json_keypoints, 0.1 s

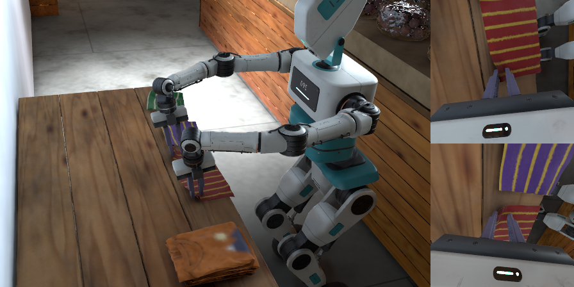R 591 -100 825, -16 20 -97, -99 1 16, 28. L 592 165 825, -16 -21 -96, -99 0 17, 19. Base. Camera 1015 1431 1864, -30 -79 -53, -95 32 6
{"right": {"points": [610.1, -124.9, 941.0, 615.3, -100.7, 821.1, 567.6, -100.2, 828.8]}, "left": {"points": [612.0, 189.8, 940.4, 573.3, 164.9, 828.0, 611.7, 164.9, 821.5]}, "base": [0.0, 0.0, 0.000]}

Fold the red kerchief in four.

{"right": {"points": [610.0, -125.7, 945.3, 624.3, -101.3, 825.8, 572.7, -100.8, 831.0]}, "left": {"points": [611.3, 190.5, 945.1, 575.3, 165.4, 830.8, 624.1, 165.4, 825.9]}, "base": [-0.1, 0.0, 0.000]}
